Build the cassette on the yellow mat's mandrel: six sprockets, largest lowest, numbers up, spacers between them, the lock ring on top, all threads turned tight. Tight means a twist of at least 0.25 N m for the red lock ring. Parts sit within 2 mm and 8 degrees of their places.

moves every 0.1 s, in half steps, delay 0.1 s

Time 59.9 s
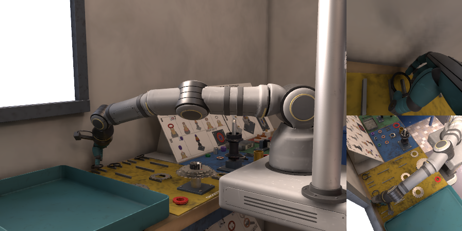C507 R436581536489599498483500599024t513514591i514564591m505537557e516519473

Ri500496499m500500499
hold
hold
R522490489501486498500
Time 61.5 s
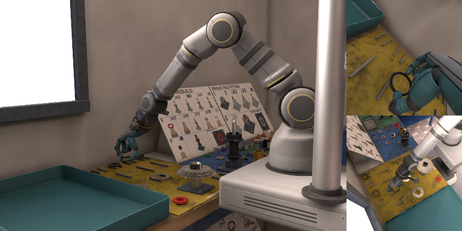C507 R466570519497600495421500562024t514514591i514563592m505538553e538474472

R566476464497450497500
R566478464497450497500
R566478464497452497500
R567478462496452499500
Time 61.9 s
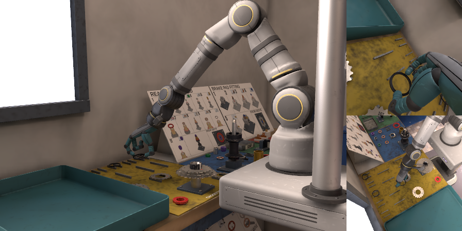C507 R477567512500600495407502536024t514514591i514563592m505538553e553467483

R567478462496452499500
R568478465496452499500
R566478464494452498500
R567480462493452499500
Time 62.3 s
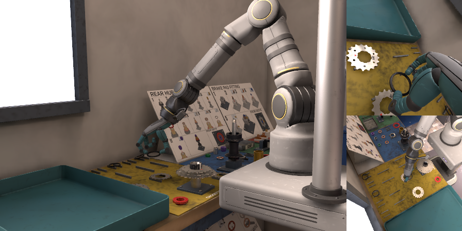C507 R488563506503600495400503509024t514514591i514563592m505538553e567464489

R567484462493452499500
R569488464493452499500
R567492462491452498500
R569496461491452498500
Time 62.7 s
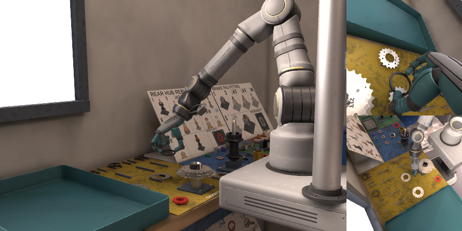C507 R500561499505600493402504480024t514514591i514563592m505538553e577463489

R569498461491452498500
R569500461490452500500
R567504462490454500500
R558512467492458501500t500505499i501494499
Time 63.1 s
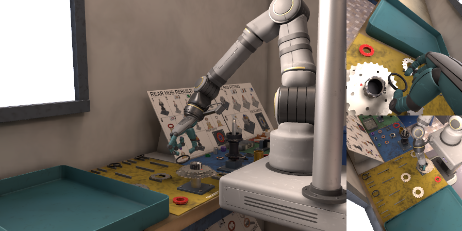C507 R511561493509599492412504453018t514518590i514559590m505538553e582462488

R547518474493464499500t500504499i500496499
R528514485496476499500t500501501i500498502m500498510
Rt501502501i500497502
Rt501503501i500497502
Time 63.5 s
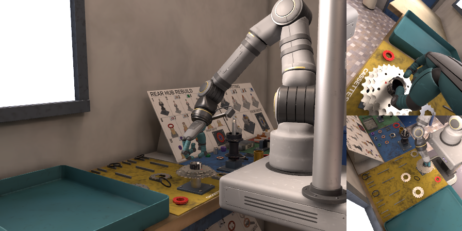C507 R519564489510599490423502437011t514522590i515554591m505536558e585464491

Rt501504500i501496500m500501502
Rt500504500i500495500
Rt500504500i500495500
Ri501495500
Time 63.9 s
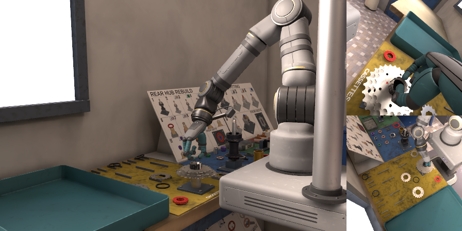C507 R519564489511599490423502436005t515526591i515549592m505537562e585464491

Rt500503500i501495500
Rt500503500i501495500
Rt500504500
R497496500t500502500i499504500
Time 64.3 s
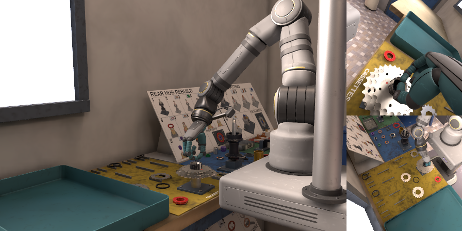C507 R519564489511599490423502436000t515530591i516543592m505537562e585464491

R487484503
R467478509502500501500t500498500i499506500
R432482519t500492500i499509500
R403496526502500504500t500496500i500504500
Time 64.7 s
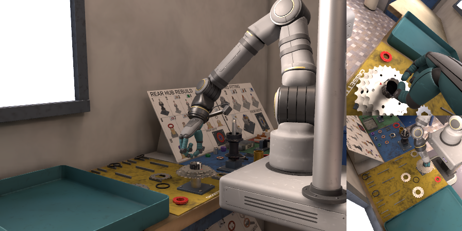C507 R515562490511599490423502436000t515530591i515549592m505537562e584463491

R386514531t499493500i499507500
R397540527502500504500t500497500i500503500
R431576518503500505500t499492500i499508499
R465596508t500497500i499503500
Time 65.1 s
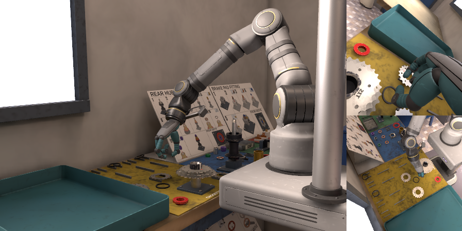C507 R497565494509599491423501436011t514523591i515556592m505537562e574470502

R489592501t499492501i499507500
R497568500502502504500t497490501i498510500
R503538500t498492500
Rt498495499
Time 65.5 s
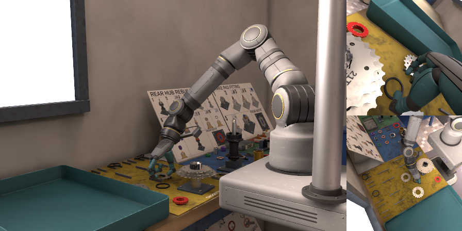C507 R494580495507599491423500436026t512513592i513566592m505537562e567480511

hold
R501498498t501499500
hold
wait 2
R501510498
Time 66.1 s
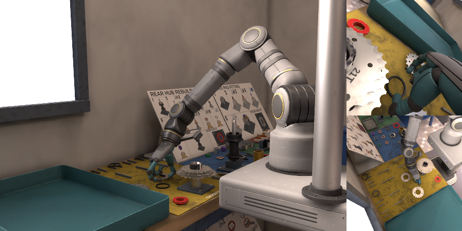C507 R494581495507599492423500436030t513510591i513569592m505537562e567481512

R502522501
R502528501
R502524501
R503516500
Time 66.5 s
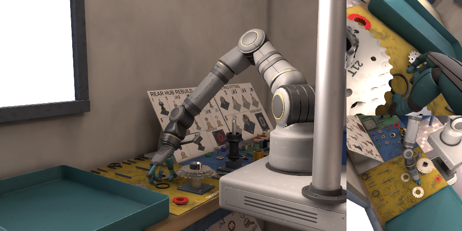C507 R494584495507599492423500436030t513510591i513569592m505537562e566483513

hold
hold
R501500498t501504500i501497500
Rt501506500i501495500
Ri501495500
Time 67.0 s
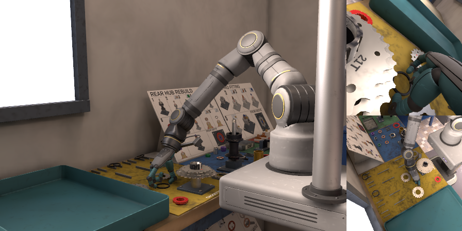C507 R494585495507599492423500436028t513512591i513568592m505537562e566484514

Ri500495500
Rt500498500i500499500
Rt500500499i500498499
R501498498t500502499i501496499m500500497
R503490500t500503499
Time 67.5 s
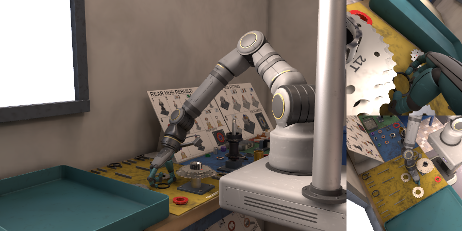C507 R494585495507599492423500436024t513514591i513564591m505537562e566485514

R503480500t500504499i500496499
R503472500t500505499i500495499m500500497
R501472498t500506499
R501480498i501494498m500500497
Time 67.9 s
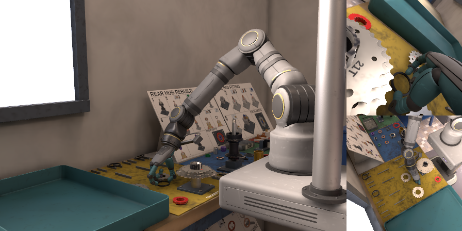C507 R494583495507599492423500436024t513514591i513564591m505537559e566483513

Rt500507499i501493498m500500497
hold
hold
R503480500m500500498
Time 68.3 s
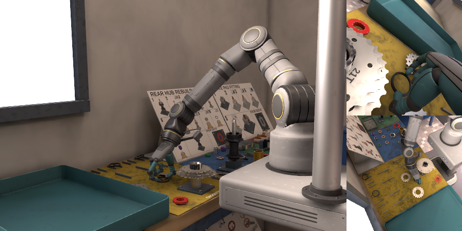C507 R494581495507599492423500436024t513514591i513564591m505537555e567481512

R506458499
R511424499498500499500
R519404495497500500500
R547408487496500499500
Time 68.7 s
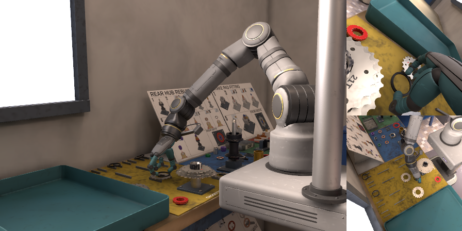C507 R495574495507599492423500436024t513514591i513564591m505537553e569478509

R576430480
R601462475496500499500
R608490473496500499500
R592512477
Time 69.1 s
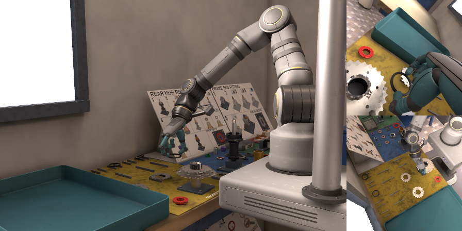C507 R505561492507599490423499436024t513514591i513564591m505537553e580468499

R567520482496498499500
R537516489
R518508494
hold
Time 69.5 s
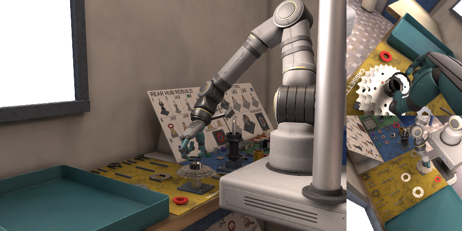C507 R518564489507599488423498436024t513514591i513564591m505537553e587465494

hold
hold
R501504498497500497500
R501510498497500495500
R500512500
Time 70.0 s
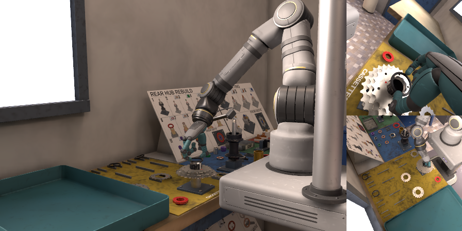C507 R518564489507599487423498436024t513514591i513564591m505537553e587466495

R501512498
R501512498
R501512498
R503516500
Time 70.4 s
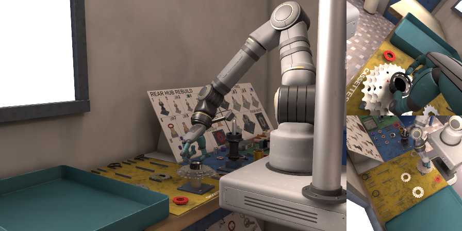C507 R518567489510599486423498436024t513514591i513564591m505537553e586467497

R503520500t501505499i501495499m500501499
Rt500502500i500498500m500501500
Rt500499500i500501500m500499500
Rt499498500i500502500m500499501
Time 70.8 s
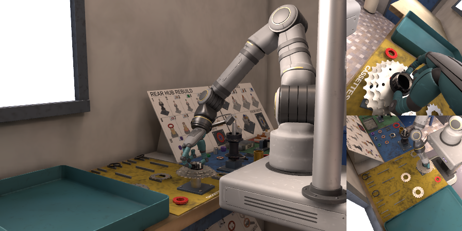C507 R518570489510599486423498436024t513514591i514563592m505538553e585469500

R501500498t500497500i500503500
Rt499497500i499504500m500500503
Rt500498500m500500505
Rm500499506
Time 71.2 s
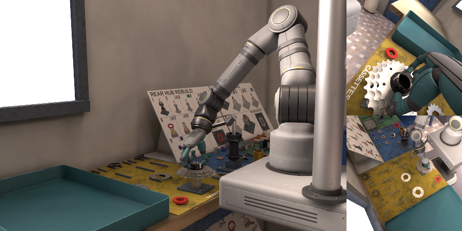C507 R518570489510599486423499436028t513512591i513566592m505537554e585469500

Rm500500505
Rm500500504
hold
hold
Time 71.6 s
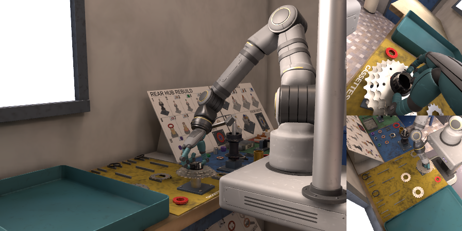C507 R518570489510599486423499436029t513511591i513568592m505536562e585469500

R503482500
R497464500500502500500t500502500i500498500
R473452498500506500500t500504499i500497499
R443454497501512498500t501506499i501495499m500500498
R409468497503520500500i501496500m500501500
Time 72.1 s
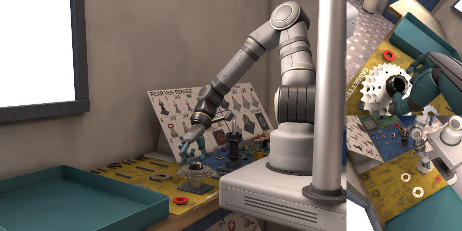C507 R517565489509599486422499437027t513512591i513567591m505536562e586466496

R388488498504524501500t501500500i500499500
R382516496504528501500t500502500i500497500m500500499
R386544497504530501500t500501500i500496500m500500501
R402572497504530501500t500503500i500495500
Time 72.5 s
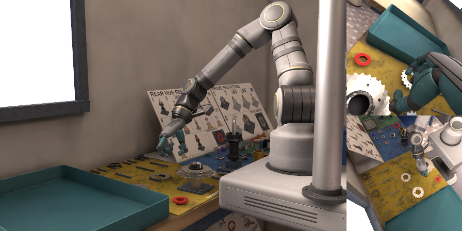C507 R500562489509599487415500447022t514516590i514563591m505537562e576467498

R417586497506528502500t501504500
R439580496506524502500i500498500
R456560497504518501500t500499500
R476534498t500502499i501496499m500500498
